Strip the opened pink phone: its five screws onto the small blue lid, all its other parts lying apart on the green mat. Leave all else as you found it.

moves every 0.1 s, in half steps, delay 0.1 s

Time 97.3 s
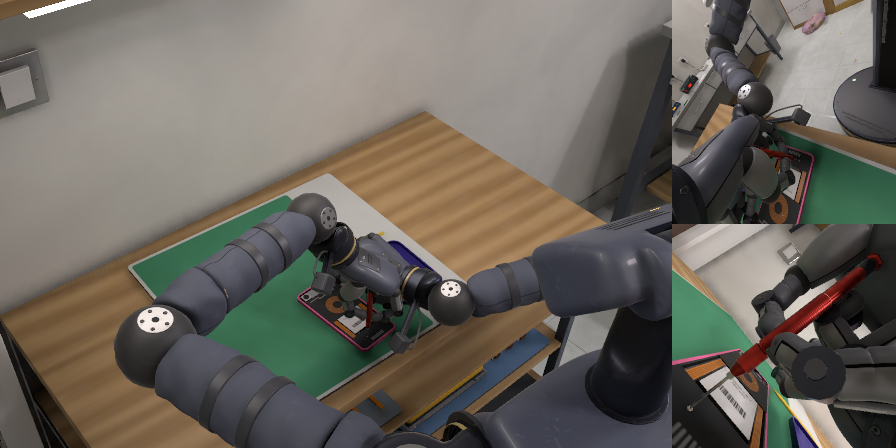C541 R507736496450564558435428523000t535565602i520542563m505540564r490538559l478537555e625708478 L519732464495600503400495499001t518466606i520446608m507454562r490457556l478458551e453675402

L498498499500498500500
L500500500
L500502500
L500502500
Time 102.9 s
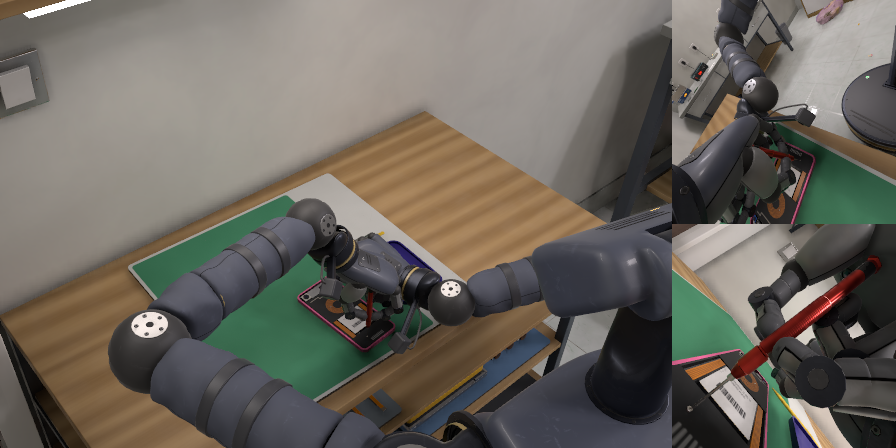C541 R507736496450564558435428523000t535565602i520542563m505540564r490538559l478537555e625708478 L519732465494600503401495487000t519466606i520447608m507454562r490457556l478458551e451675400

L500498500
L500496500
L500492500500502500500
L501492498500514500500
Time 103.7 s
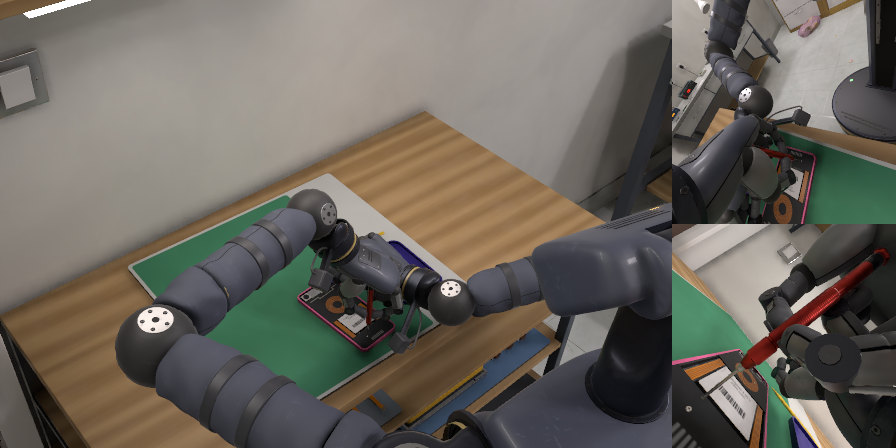C541 R507736496450564558435428523000t535565602i520542563m505540564r490538559l478537555e625707478 L519730464495600504400495505000t519466606i520446608m507454562r490457556l478458551e453676402

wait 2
L500500500500500500500
hold
L500500500500498500500
L498500499500494500500
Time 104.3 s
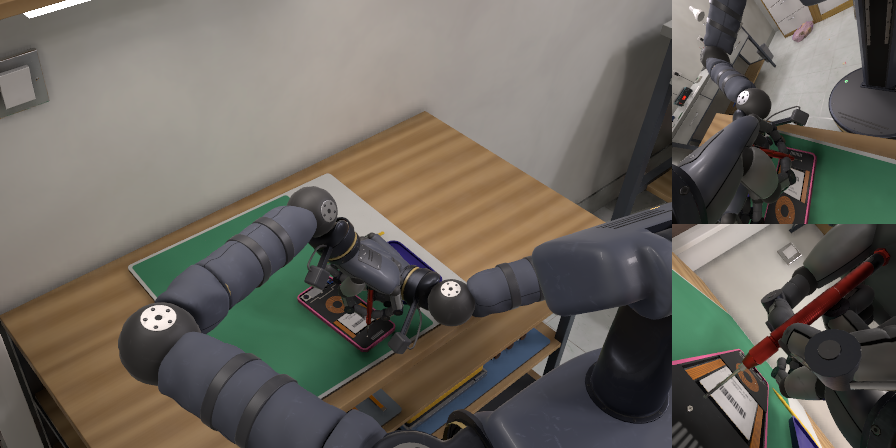C541 R507736496450564558435428523000t535565602i520542563m505540564r490538559l478537555e625707478 L519730464495600504400495508000t519466606i520446608m507454562r490457556l478458551e453676403

L498502499500492500500
L500504500500492500500
L500504500500494500500
L500504500500496500500
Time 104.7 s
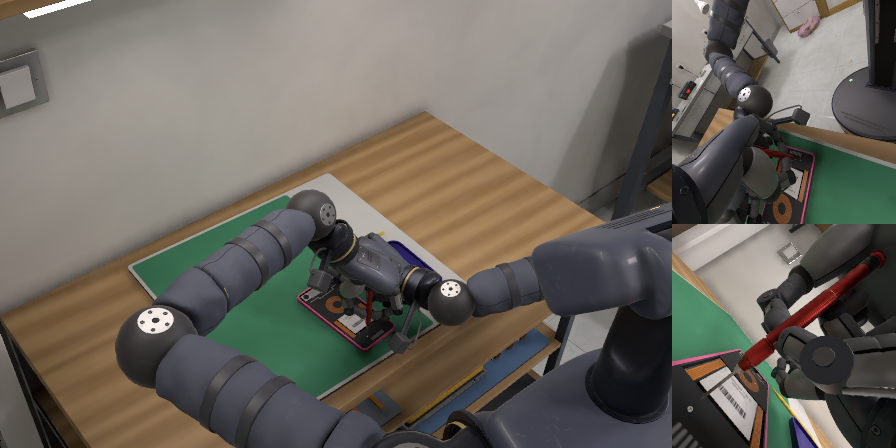C541 R507736496450564558435428523000t535565602i520542563m505540564r490538559l478537555e625707478 L519731464495600504400495503000t519466606i520446608m507454562r490457556l478458551e453676402

L500504500
L500504500
hold
L501502498
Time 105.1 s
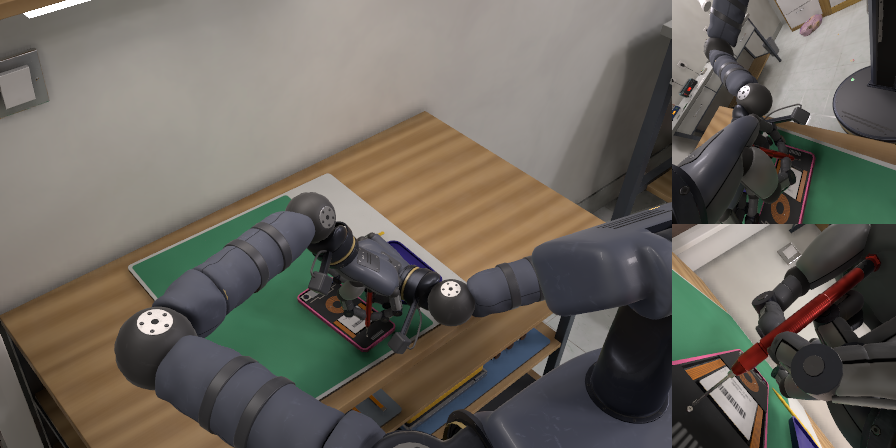C541 R507736496450564558435428523000t535565602i520542563m505540564r490538559l478537555e625707478 L519732464495600504400495501000t519466606i520446608m507454562r490457556l478458551e452676402

L501502498
hold
hold
hold
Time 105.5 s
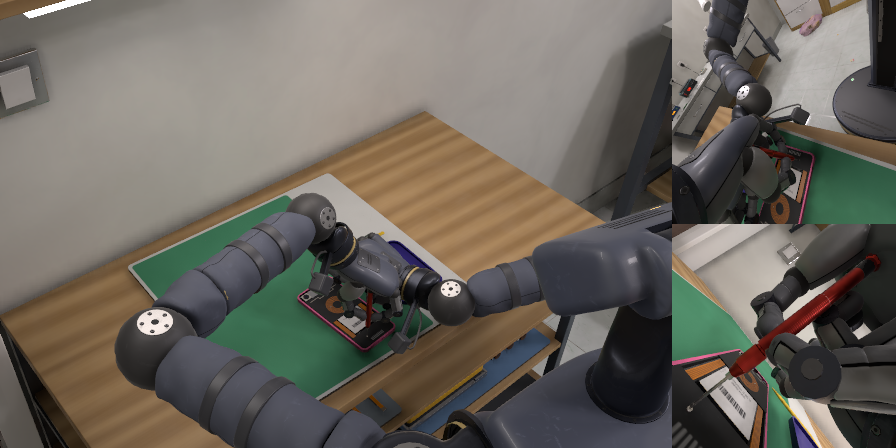C541 R507736496450564558435428523000t535565602i520542563m505540564r490538559l478537555e625707478 L519732464495600504400495501000t519466606i520447608m507454562r490457556l478458551e452676402

hold
L500500500
L500498500
L500494500
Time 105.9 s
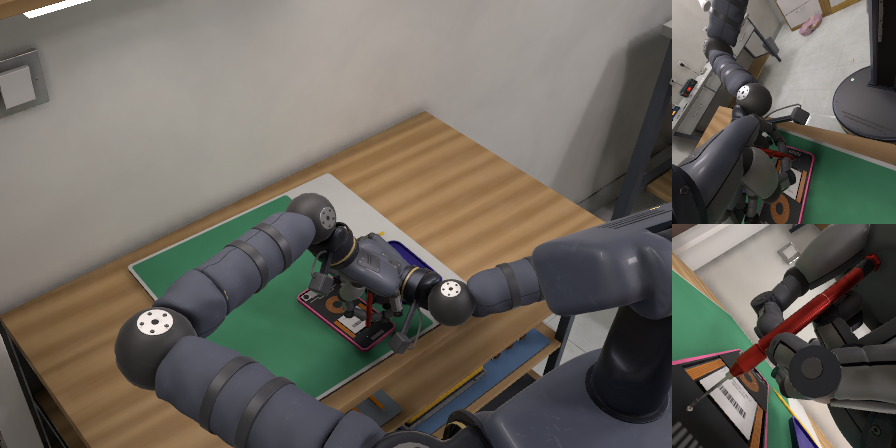C541 R507736496450564558435428523000t535565602i520542563m505540564r490538559l478537555e625707478 L519732464495600504400495501000t519466606i520446608m507454562r490457556l478458551e452676402

L500492500
L500490500500504500500
L502490501500510500500
L503494500500510500500
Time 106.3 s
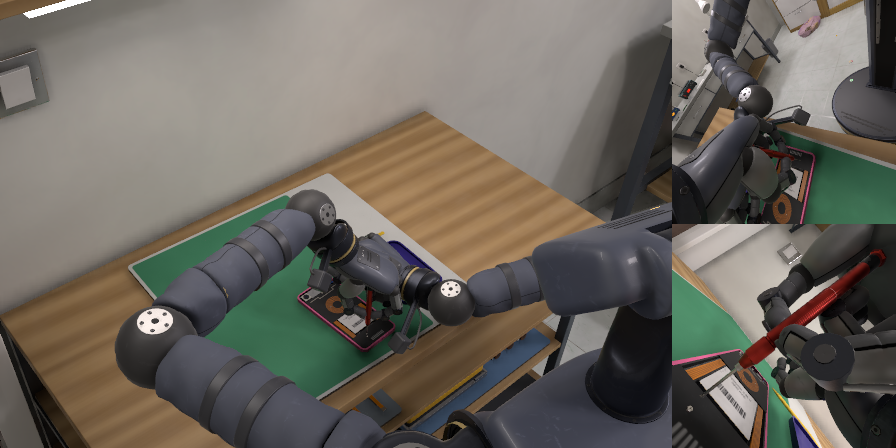C541 R507736496450564558435428523000t535565602i520542563m505540564r490538559l478537555e625707478 L519730464495600504400495504000t519466606i520446608m507454562r490457556l478458551e453676402

L501498498500508500500
L500502500500500500500
L500504500500494500500
L500504500500492500500e497494495
